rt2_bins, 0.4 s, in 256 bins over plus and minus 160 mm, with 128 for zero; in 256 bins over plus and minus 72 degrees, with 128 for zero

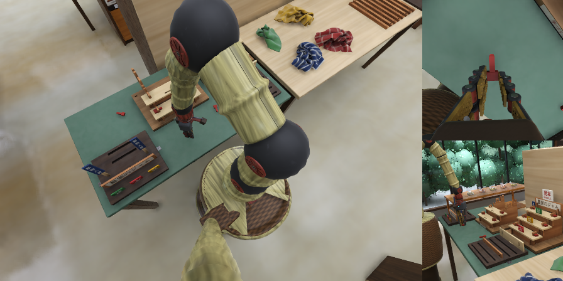R 395 36 47, 0 0 -100, 74 -68 0, 21. Base. Camera 21 160 911, 30 -21 -93, -57 -82 0

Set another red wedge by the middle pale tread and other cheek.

0 188 155 159 128 128 64 238 128 128 128
